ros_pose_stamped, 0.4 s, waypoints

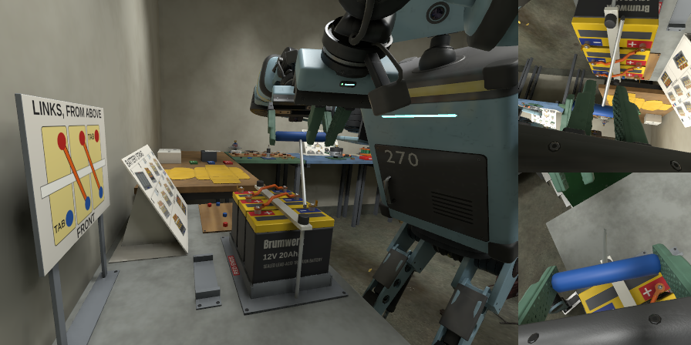R 464 -33 333, 26 56 -79, 89 -45 -2, 99. L 498 68 343, -29 -62 -73, 90 -44 1, 20. Base. Camera 751 364 352, -44 -88 -19, -90 44 5
right_pose: {position: {x: 0.4640, y: -0.0331, z: 0.3326}, orientation: {x: -0.805, y: -0.494, z: -0.272, w: 0.182}}
right_gripper: {position: 0.0991}
left_pose: {position: {x: 0.4984, y: 0.0678, z: 0.3429}, orientation: {x: 0.788, y: 0.492, z: -0.311, w: 0.200}}
left_gripper: {position: 0.0198}
base: {forward: 0.0000, left: 0.0000, turn_left: 0.000}

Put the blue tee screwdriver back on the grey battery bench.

right_pose: {position: {x: 0.4808, y: 0.0004, z: 0.3286}, orientation: {x: -0.764, y: -0.520, z: -0.318, w: 0.214}}
right_gripper: {position: 0.0891}
left_pose: {position: {x: 0.5003, y: 0.0637, z: 0.3430}, orientation: {x: 0.765, y: 0.517, z: -0.322, w: 0.209}}
base: {forward: 0.0002, left: 0.0000, turn_left: 0.000}
